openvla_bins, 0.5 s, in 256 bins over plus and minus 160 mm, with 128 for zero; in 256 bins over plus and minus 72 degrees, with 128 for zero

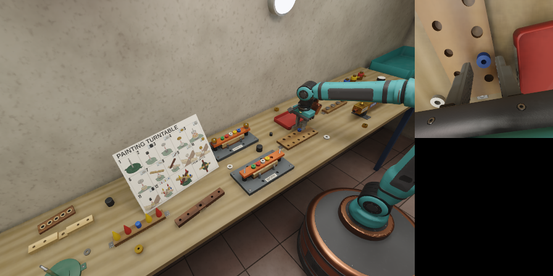R 531 -67 1234, 11 76 64, -51 -51 69, 33. Base. Camera 840, -11 -76 -64

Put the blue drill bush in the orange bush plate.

129 136 135 128 128 128 76 128 128 128
